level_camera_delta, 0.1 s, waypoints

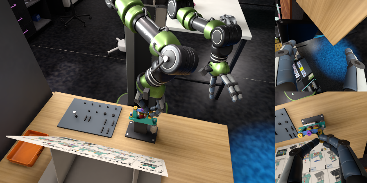R 48 493 385, 5 100 -2, 93 -5 -37, 3, tips 0 -13 145, 12 4 144, -12 11 146. L 343 525 480, 20 72 -66, -21 69 69, 126, tips 0 75 145, 12 -74 147, -12 -74 147. Base. Camera 1533, 1 72 69, 100 -1 0

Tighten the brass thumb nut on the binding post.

R500498499500500500504t500499499i500505501m500501499 L500500500500500500500i500500500m500500500 B500500500
